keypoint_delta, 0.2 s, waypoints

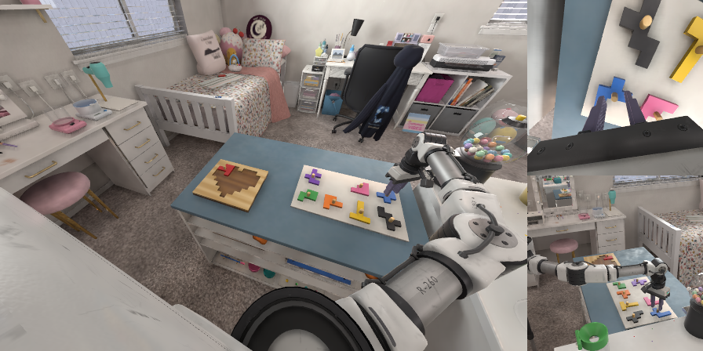R 513 539 455, 0 100 -1, -98 0 -22, 32. Base. Camera 595, 0 71 71, 100 0 0

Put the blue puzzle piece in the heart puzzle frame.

R499504500501499501501499501 B500500500
